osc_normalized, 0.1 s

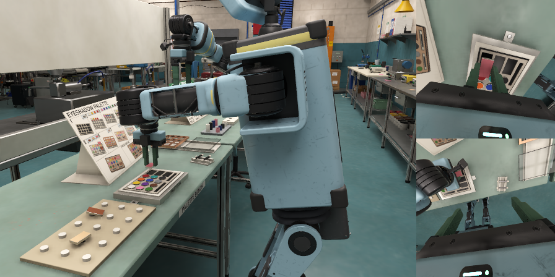R 389 -188 356, 0 0 -100, 0 -100 0, 110. L 468 -51 67, -1 0 -100, -100 -2 1, 25. Base. Camera -89 964 467, 30 -92 -26, -95 -31 0

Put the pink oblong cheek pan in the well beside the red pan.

[0.000, 0.000, 0.000, 0.000, 0.000, 0.000, -1.00, 0.002, -0.005, -0.028, 0.000, 0.000, 0.000, 0.58, 0.000, 0.000, 0.000]
